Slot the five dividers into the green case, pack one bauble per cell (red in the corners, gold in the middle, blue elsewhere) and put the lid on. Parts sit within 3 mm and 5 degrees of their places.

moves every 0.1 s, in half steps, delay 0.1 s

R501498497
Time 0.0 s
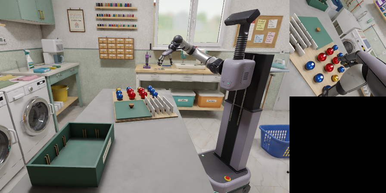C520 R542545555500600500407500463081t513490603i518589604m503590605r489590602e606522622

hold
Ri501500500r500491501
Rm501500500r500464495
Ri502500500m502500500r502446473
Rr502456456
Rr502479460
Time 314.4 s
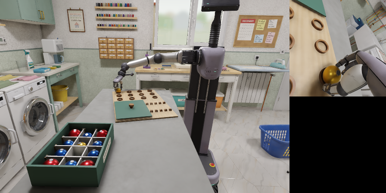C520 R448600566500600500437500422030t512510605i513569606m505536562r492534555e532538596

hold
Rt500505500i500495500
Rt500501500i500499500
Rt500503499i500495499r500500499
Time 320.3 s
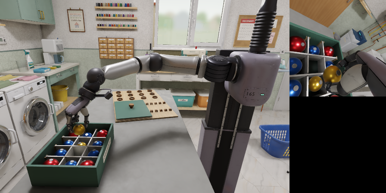C520 R441579377501600499429500430024t512514604i512564605m505536558r492535551e514526444

B529504500
R504496505 B522503500
B514502500
B506501500
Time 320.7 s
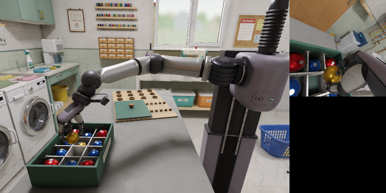C520 R441579365501600499429500429024t512514604i512564605m505536558r492535551e513526431

hold
Rt499505500i501495500
hold
hold
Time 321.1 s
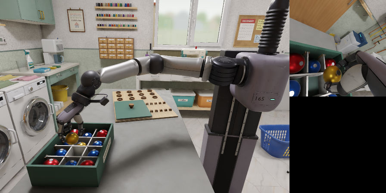C520 R441579365501600499429500430024t512514604i513564605m505536558r492535551e513526430

hold
hold
hold
R505506513
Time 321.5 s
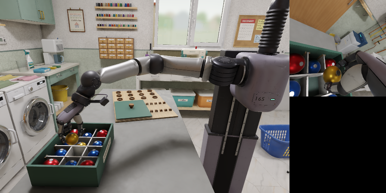C520 R441579364501600499429500429024t511514605i513564606m505536558r492535551e513526430

R507520523
R507544523
R506566515
R504574505
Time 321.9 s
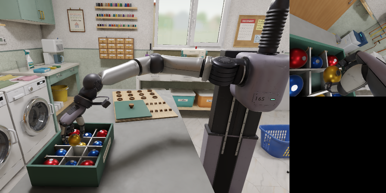C520 R442584367501600499429500429024t511514605i513564606m505536558r492535551e514526431

R503570501t501504499
R502554499
R502538499t501503500i500497500
R502522499t500501500i500499500
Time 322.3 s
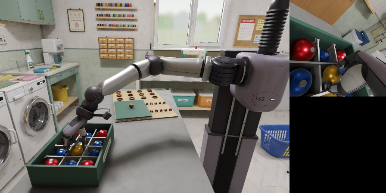C520 R442594368501600499429500429024t512514604i513564606m505536558r492535551e513528429

Rt499499500i500501500
Rt499498500i500502500
Rt499497500i500503500
Rt500498500
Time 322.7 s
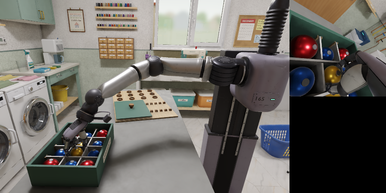C520 R442597368501600499429500429026t511512604i513565606m505536558r492535551e513528428

Rt500498500
Rt500497500i500502500
hold
Ri501503500
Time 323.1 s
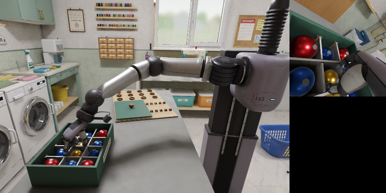C520 R442597368501600499429500430027t511512604i513566606m505536558r492535551e513528428

Rt500496500
hold
Rt499496500
Ri500503500
Rt499495500i500504500
R504492499
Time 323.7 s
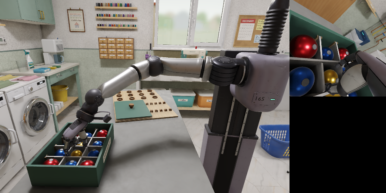C520 R442597368501600499429500430027t512512605i513566606m505536558r492535551e513528428

R504482499
R504472499t498495500
R504466500t498495500
R503456501i500503500
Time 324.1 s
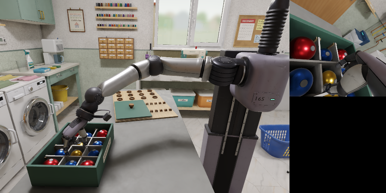C520 R442594368501600499429500430030t512510605i513568606m505536558r492535551e513528429

R502442499t499499500m500500501
R502434499t501503500i500499500m500500503r500499502
R502434499t502504500i500497500r500499503
R503446501t502504500m500500503r500499504
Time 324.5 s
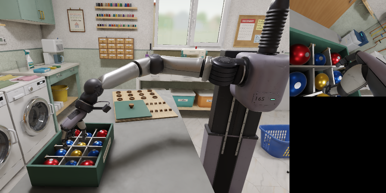C520 R442585368501600499429500429032t511508605i513570606m505536559r492534552e514527431

R504466499m500500502
hold
hold
hold
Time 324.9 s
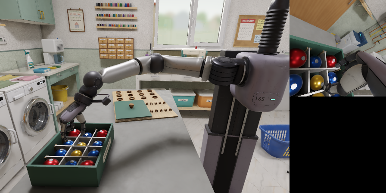C520 R442580368501600499429500429028t512511605i513567606m505536562r492533555e514526432

hold
Rt500499500i500501500m500500501
Rt500495501i501507501m499501511
Rt500487501i503513501m499511529
Rt500482499i505518499m499537540
Rt501484498i505514498m501549532
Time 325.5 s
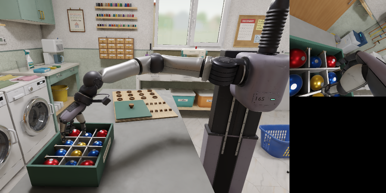C520 R442580368501600499429500429044t512503606i515578607m504540582r492534555e514526432

Ri504509498m501539515
Rm501522502
Rt500498499m500510499
hold
